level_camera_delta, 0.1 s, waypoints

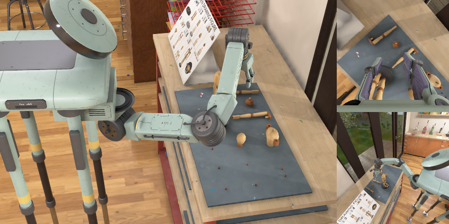R 298 1107 1460, 19 95 26, 84 -2 -54, 53. Base. Camera 1293, 0 66 75, 100 -1 0

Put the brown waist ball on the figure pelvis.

R535564523499474502500 B500500500
